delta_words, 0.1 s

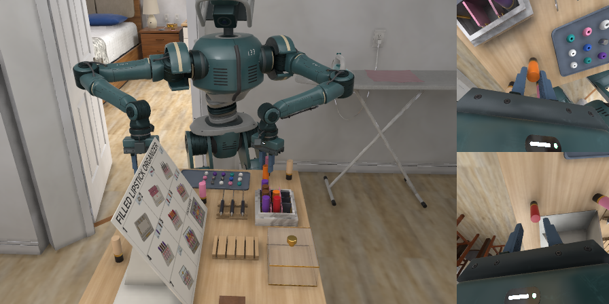R -287 622 1112, 2 98 -17, 100 0 8, 42. L 130 666 1216, 0 100 1, -76 0 65, 24. Base. Camera 736, -1 44 90, 100 1 0

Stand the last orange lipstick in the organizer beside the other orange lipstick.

L right 0 tipaway 0 close 12 B500500500
